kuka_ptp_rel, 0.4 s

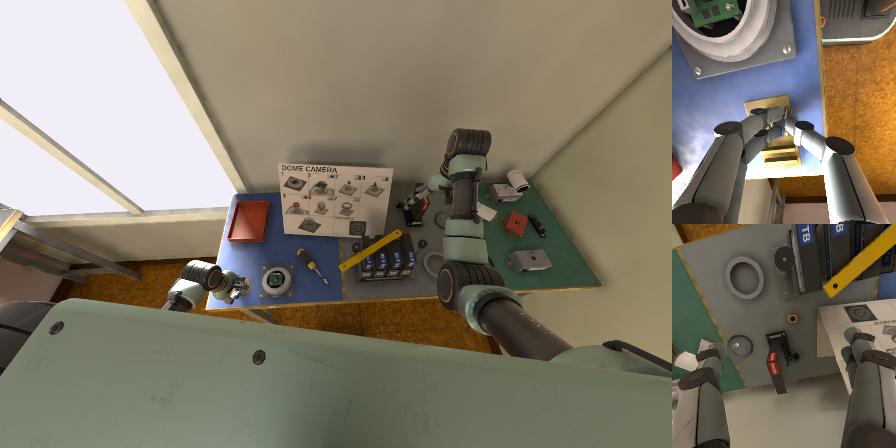R joints 34 0 81 0 -115 -90, 573 -239 261, 0 0 -100, 0 100 0, 126, tips 0 -75 146, 12 74 147, -12 74 147. L joints -27 30 102 28 -68 2, 288 378 33, 9 -1 -100, -99 7 -9, 0, tips 0 9 146, 12 -8 147, -12 -8 147. Torso joints 945. Base. Camera 121 9 839, 52 6 -85, 12 -99 0

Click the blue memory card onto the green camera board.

R: PTP_REL {A1 0.02, A2 0.04, A3 -0.04, A4 0.05, A5 0.02, A6 0.00}
L: PTP_REL {A1 -0.33, A2 1.42, A3 4.98, A4 0.30, A5 -3.99, A6 3.87}
L: SET_thumb({thumb_x 0.0, thumb_y -11.4, thumb_z -8.3})
L: SET_index({index_x 0.0, index_y 7.9, index_z -4.9})
L: SET_middle({middle_x 0.0, middle_y 7.7, middle_z -5.3})
